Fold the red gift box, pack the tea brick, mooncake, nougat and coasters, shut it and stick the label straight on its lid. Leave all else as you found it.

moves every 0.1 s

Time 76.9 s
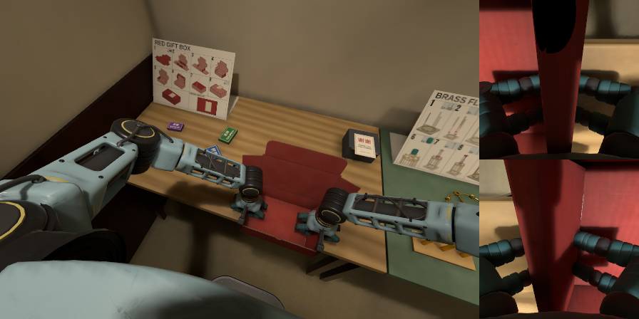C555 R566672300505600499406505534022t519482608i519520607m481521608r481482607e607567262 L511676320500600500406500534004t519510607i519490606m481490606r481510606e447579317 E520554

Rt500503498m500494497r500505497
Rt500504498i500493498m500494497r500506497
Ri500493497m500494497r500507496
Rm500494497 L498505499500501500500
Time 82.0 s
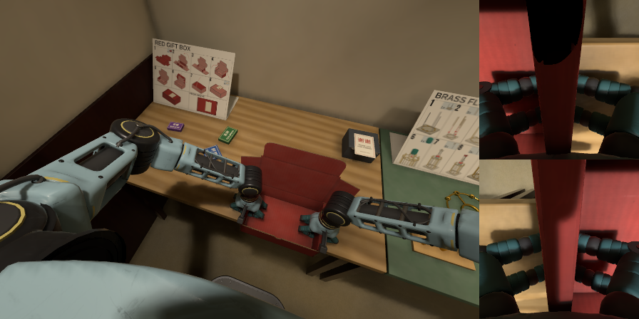C555 R568676300500600500406500534006t519489607i519512607m481512606r481489607e608569260 L511676320500600500406500535004t519510607i519490606m481490606r481510606e447579317 E520554

R499510500
Rm500499500
hold
hold
R499502499t500502499i500497498m500498500r500503499 L497504499
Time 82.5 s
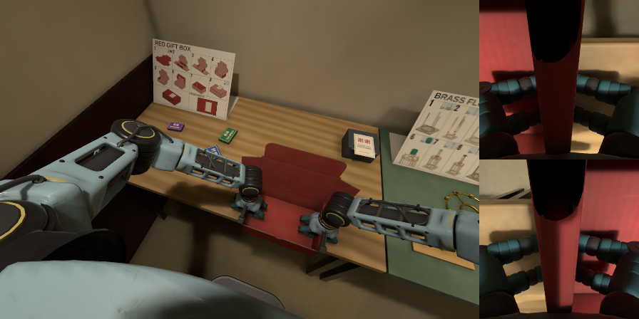C554 R568676300500600500406500534005t519490607i519511607m481512606r481490607e608570261 L511676321500600500406500535004t519510607i519490606m481490606r481510606e447579318 E520554

R500498500t500504498i500494497m500495498r500506497 L497500500t500497498i500507496m500506496r500493496
R501498506t500504497i500494496m500495497r500507496 L499499506
R504498512 L501500512
R505498516m500495496e494498507 L504500517r500493496
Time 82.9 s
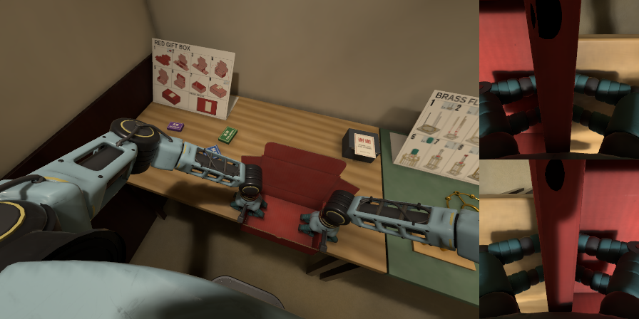C555 R568676301500600500406500534005t519490607i519511607m481511607r481491607e608570260 L511676321500600500406500535004t519510607i519489607m481490606r481510607e447579317 E520554

R506499517 L505500519m500505497
R507499518 L506500519t500497498i500507496
R508499519i500493496 L506500519
R507499519 L506500519r500494496
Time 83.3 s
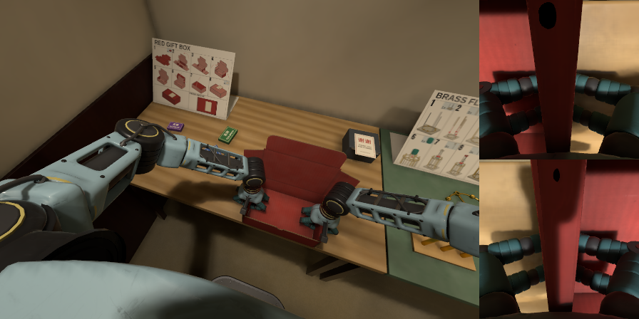C555 R570676307500600500406500534005t519490607i519511607m481511607r481491607e605570262 L513676327500600500406500535005t519510607i519489607m481490607r481510607e450579317 E520554

R507499517t500504498 L506500518
R505500512 L504500513
hold
Lm500505496
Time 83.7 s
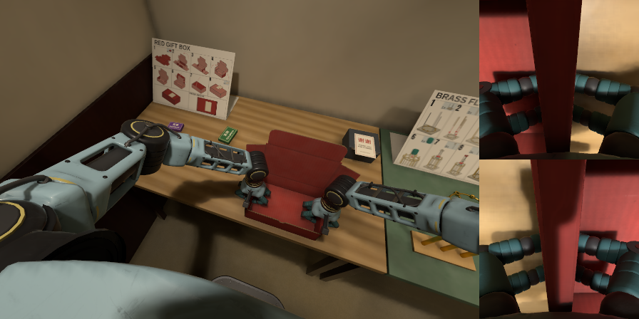C555 R572676312500600500406500534004t519490608i519511607m481511607r481491607e604570263 L515676332500600500406500535005t519510607i519489607m481490607r481510607e452579316 E520554

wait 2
R500499499t500503498i500495496m500496497r500504497 Lt500498499i500505497m500504497r500495497
R500498499t500501499i500498499m500499499r500502499 L499499500t500499499i500502499m500501499r500498499
R500494499t500499500i500501500m500501500r500499500 L499495500t500501500i500499500m500499500r500501500
R500490499t500497500i500503500m500503500r500497500 L499490499t500503500i500497500m500497500r500503500
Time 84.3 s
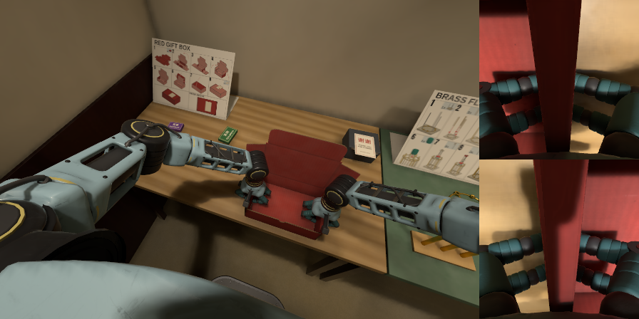C555 R572675312500600500406500534006t519490608i519512608m481512607r481490608e604570263 L515675333500600500407500536006t519511608i519488608m481489607r481511607e452579317 E520554

R499481499t500495500i500505500m500505500r500495500 L499481499t500505500i500495500m500495500r500505500
R499473499t500485502i500515503m500515504r500484502 L500473498t500516503i500485503m500484503r500516503
R498467499t500480507i500524508m500522510r500480507e510479499 L500467498500499500500t500519508i500477508m500480508r500519508e493482508
R499465499t500484507i500517507m500515507r500483507 L500464498i500483507m500484507
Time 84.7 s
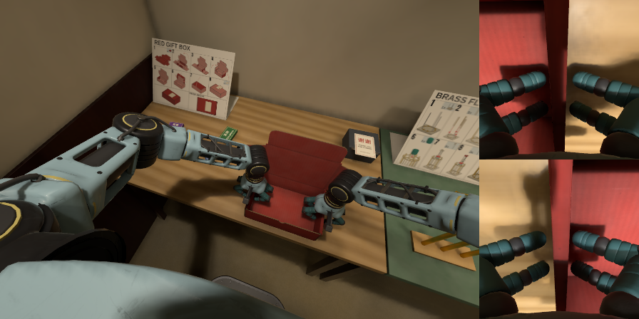C555 R572667312500600500406500534031t519477610i519524611m481524611r481478610e607566262 L515668333500600500406500535031t519524611i519477611m481477610r481523610e450575318 E520554

R499462497i500509505m500508505r500490506 L499463497i500491505m500491505
R500460494t500497502i500502502 L496461496
R501459489 L492459493
R503460486 L489460491
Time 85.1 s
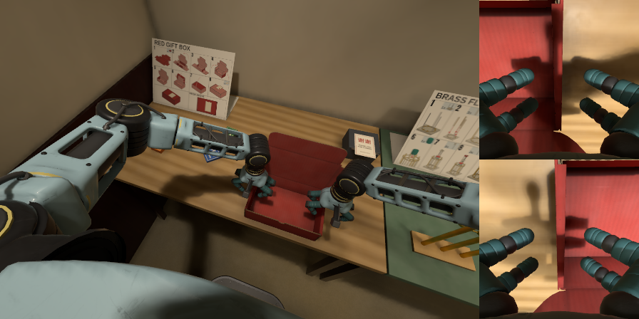C555 R572654311500600501406500534048t519468615i519532616m481532616r481468616e612558259 L514655331500600500406500535047t519532615i519468616m481469615r481531615e445569321 E520554

R502471488 L490471492
hold
R500495497
hold
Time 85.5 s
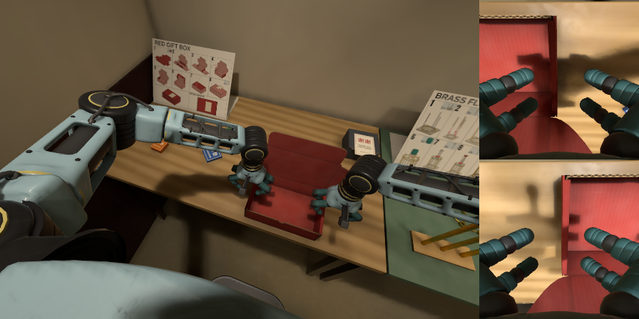C555 R573647308500600500406500534048t519468616i519532616m481532616r481468616e615554257 L512648330500600500406500535048t519532615i519468616m481468615r481532615e441566322 E520554

hold
hold
hold
hold
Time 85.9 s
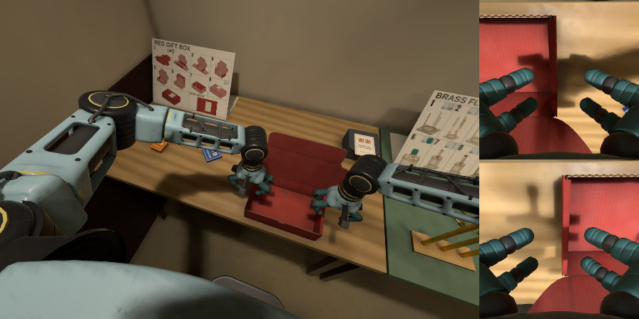C555 R573647308500600500406500534048t519468616i519532616m481532616r481468616e615554256 L512648330500600500406500535048t519532615i519468616m481468615r481532615e441565322 E520554

R500499498 L499499498
L499499498
hold
R500500498
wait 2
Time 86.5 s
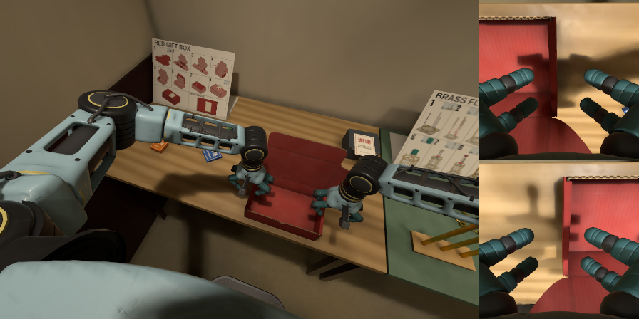C555 R573647308500600500406500534048t519468616i519532616m481532616r481468616e615554256 L512647330500600500406500535048t519532615i519468616m481468615r481532615e441565322 E520554

Lt500502502i500498502m500498502r500502502
Lt500510509i500491509m500490509r500510509
Lt500522515i500479515m500478515r500522515
Lt500529513i500471513m500471514r500529514
Lt500523507i500474508m500474508r500526508
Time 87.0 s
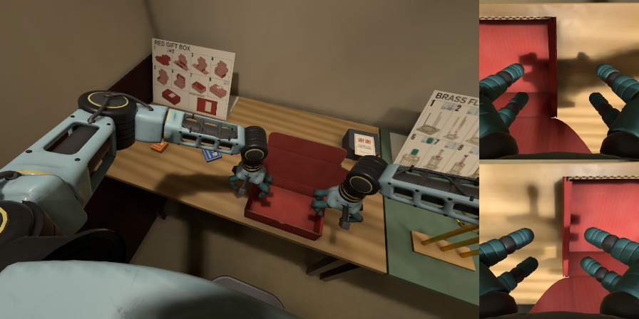C555 R573647308500600500406500534048t519468616i519532616m481532616r481468616e615554256 L512647330500600500406500535086t519552630i519450629m481450629r481550629e441565322 E520554

hold
Lt500506500
hold
Lt500501500
Rt500498502i500501502m500502502r500498502
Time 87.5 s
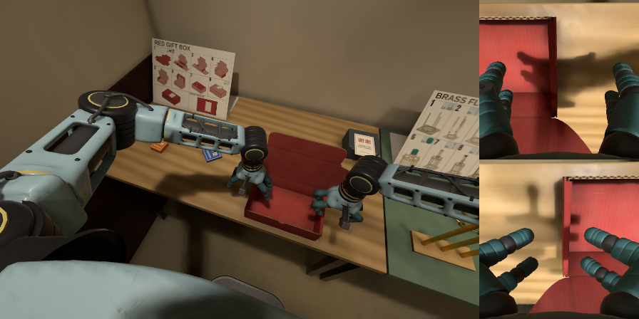C555 R573647308500600500406500534048t519468616i519532616m481532616r481468616e615554256 L512647330500600500406500535112t519566631i519434631m481434631r481566631e441565322 E520554

Rt500490509i500509509m500510509r500490509
Rt500478514i500522514m500522514r500478514
Rt500472513i500529513m500529513r500471513
Rt500477508i500526508m500526508r500475508
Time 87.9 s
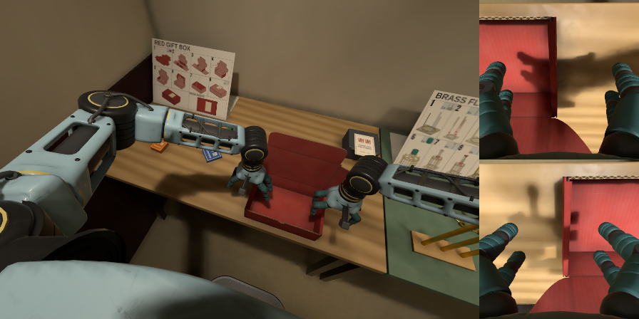C555 R573647308500600500406500534096t519443630i519555630m481555630r481445630e615554256 L512647330500600500406500535112t519566631i519434631m481434631r481566631e441565322 E520554

Rm500516503r500484503
Rt500494500
Rm500502500
hold
R505493490500502500500 L491497501501496500500t500499500i500501500m500501500r500499500
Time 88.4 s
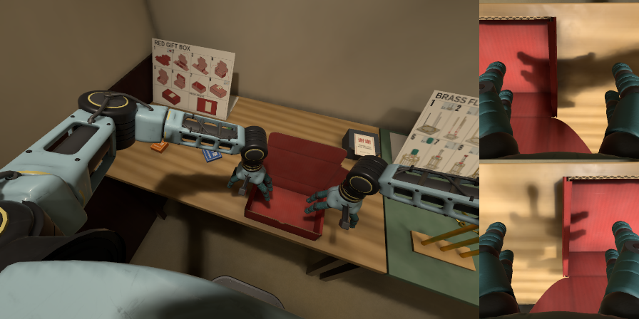C555 R573647308500600500406500534112t519434631i519566631m481566631r481434631e615554256 L512647330500600500406500535112t519566631i519434631m481434631r481566631e441565322 E520554

R516483475500504500500e517487476 L477492505501489500500
R527473460500507500500e526482458 L464489510501482501500
R532468452500508500500e529481445 L457488514501479501500
R533467448500509500500 L455490517501478501500
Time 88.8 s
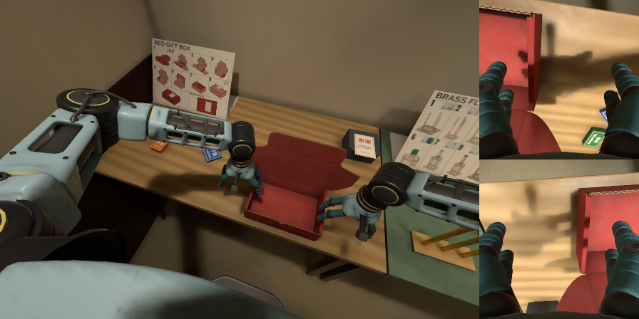C555 R581640297500600501408499540112t519434631i519566631m481566631r481434631e623549244 L502645332499600501402499519112t519565631i519435631m481435631r481565631e432563320 E520554

R534467448499509500500 L456492521501478501500e468488492
R534467448499509500500 L457495524501478501500e472491491
R534466448499509500500 L458498527502478501500e476493491
R527472457499507500500 L459500528502478502500
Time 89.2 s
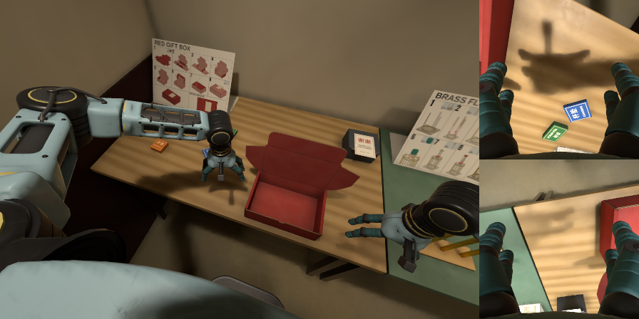C555 R592629281500600501413499549112t519434631i519566631m481566631r481434631e629546218 L488643341498600502400499493112t519565631i519435631m481435631r481565631e421560317 E520554

R516483472 L460503530502478502500
L462505532502478501500
L464507535502478501500
R500500499499501500500 L466509536502478501500
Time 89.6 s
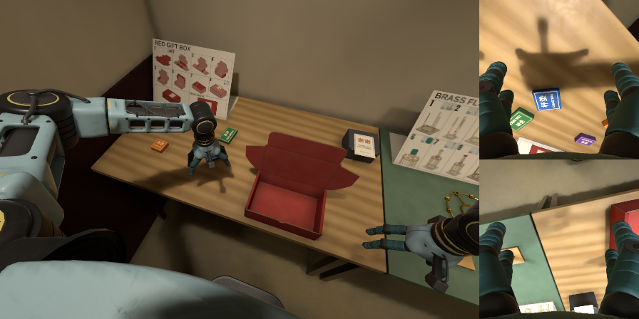C555 R597625274500600501414499552112t519434631i519566631m481566631r481434631e629548208 L475644352496600503405497468112t519565631i519435631m481435631r481565631e416560315 E520554

L468510536501478501500
L474509529501482501500
L484505517
L493502507
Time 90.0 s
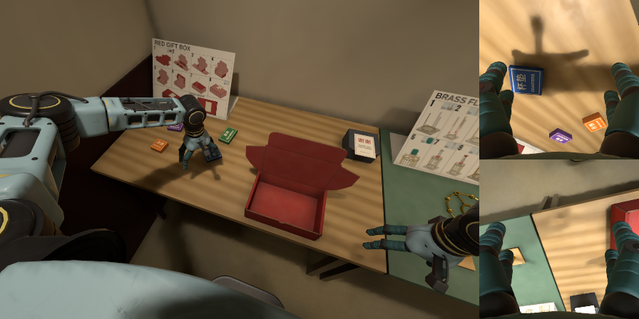C555 R597625274499600500415499553112t519434631i519566631m481566631r481434631e629548207 L467647361495600502414497450112t519565631i519435631m481435631r481565631e416561314 E520554

hold
L499499500501499500500
hold
hold
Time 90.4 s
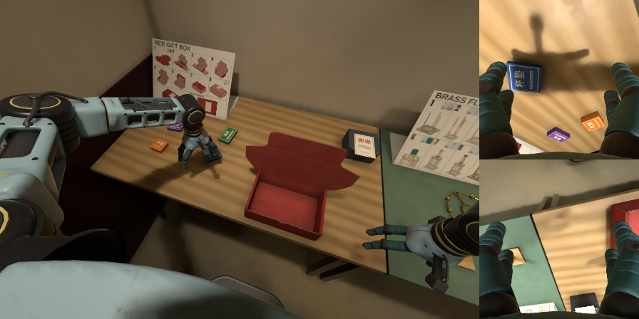C555 R597625274499600500415499553112t519434631i519566631m481566631r481434631e629548207 L466648363494600503415497447112t519565631i519435631m481435631r481565631e416561314 E520554

B500501499
L500500499 B503507491
B508518476
R498499501 B513529460
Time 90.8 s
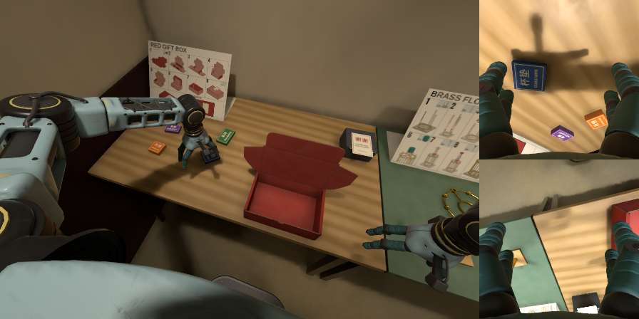C554 R596625274499600500415499553112t519434631i519566631m481566631r481434631e627548209 L465647363494600504415497447112t519565631i519435631m481435631r481565631e415561316 E520554

B517539447
B521546438
B523550434
B523549434
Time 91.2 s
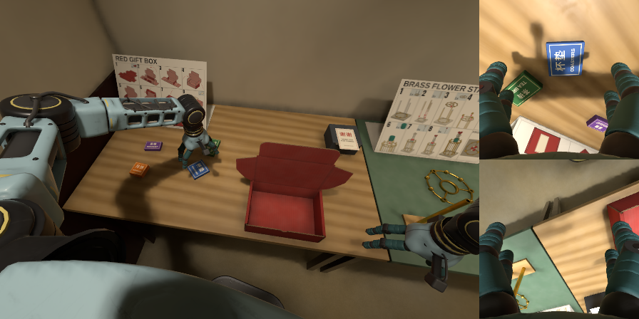C555 R597625274500600500415500552112t519434631i519566631m481566631r481434631e629547208 L466648363495600503415497447112t519565631i519435631m481435631r481565631e417561315 E520554

B521545438
B518539447
B513529460
B508517476
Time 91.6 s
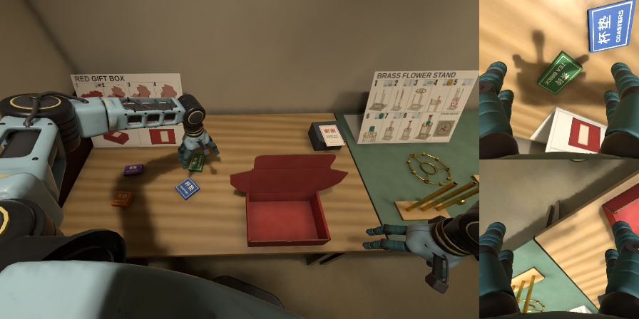C555 R597625273500600500415500553112t519434631i519566631m481566631r481434631e630547206 L466648362495600503415497447112t519565631i519435631m481435631r481565631e417561313 E520554

hold
hold
hold
hold
